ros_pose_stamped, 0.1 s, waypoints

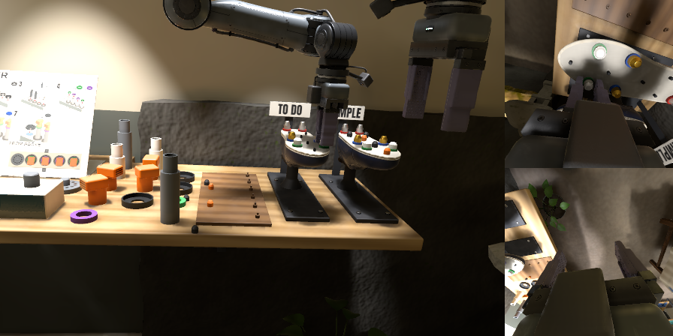R 525 -101 286, 0 0 -100, 0 -100 0, 94. L 478 236 180, 0 1 -100, -10 100 1, 24. Base. Camera 239 -600 345, 10 96 -27, 99 -8 6
right_pose: {position: {x: 0.5249, y: -0.1006, z: 0.2855}, orientation: {x: 1.000, y: 0.000, z: 0.000, w: 0.000}}
right_gripper: {position: 0.0940}
left_pose: {position: {x: 0.4783, y: 0.2364, z: 0.1800}, orientation: {x: -0.050, y: 0.999, z: 0.003, w: 0.001}}
left_gripper: {position: 0.0238}
base: {forward: 0.0000, left: 0.0000, turn_left: 0.000}

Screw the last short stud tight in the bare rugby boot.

right_pose: {position: {x: 0.5252, y: -0.1009, z: 0.2858}, orientation: {x: 1.000, y: 0.000, z: 0.000, w: 0.000}}
left_pose: {position: {x: 0.4783, y: 0.2364, z: 0.1806}, orientation: {x: -0.197, y: 0.980, z: 0.004, w: 0.001}}
base: {forward: 0.0003, left: 0.0000, turn_left: 0.000}
